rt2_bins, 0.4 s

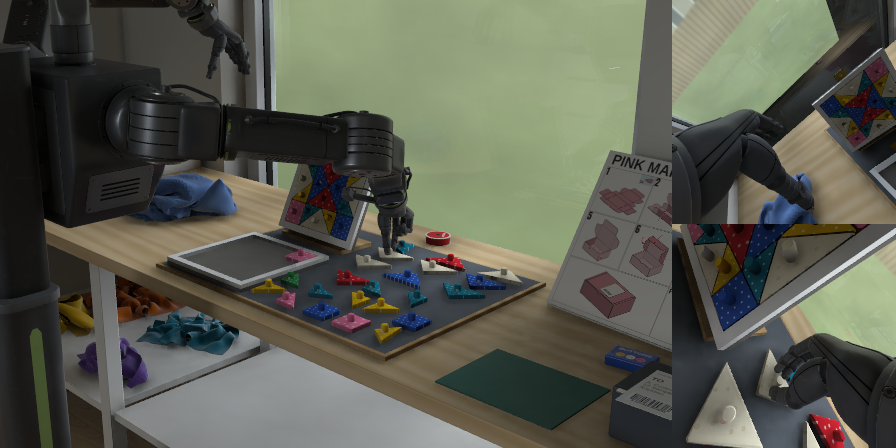R 639 -154 33, 0 0 -100, 87 50 0, 16, tips 13 24 104, 20 54 105, 6 53 105, -8 34 55, -18 32 50. L 529 209 364, 0 0 -100, -100 0 0, 81, tips 13 10 103, 18 -89 104, 3 -90 105, -11 -90 102, -24 -88 86. Base. Camera -681 -1322 624, 68 68 -29, 71 -71 0

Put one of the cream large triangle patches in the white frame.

0 128 128 127 128 128 128 239 128 130 128 128 123 128 128 123 128 128 128 128 128 128 128 128 128 128 128 128 128 0 128 128 128 128 128 128 128 128 128 128 128 128 128 128 128 128 128 128
